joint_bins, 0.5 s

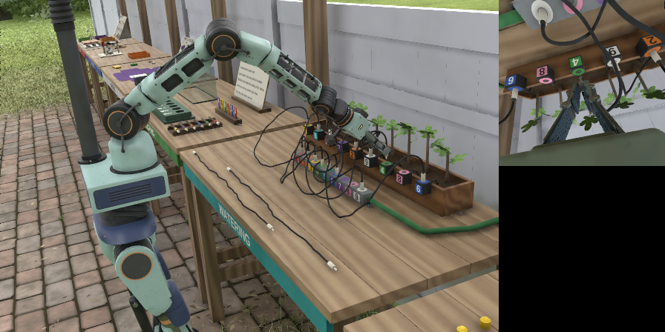R joints 31 51 21 85 34 3 -57, 776 -174 1010, 72 0 -69, 0 100 0, 10. Torso joints 440. Base. Camera -160 -1485 1595, 32 87 -36, 92 -38 -9

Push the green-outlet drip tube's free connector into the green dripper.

134 135 136 128 125 123 125 0 128 128 128 128
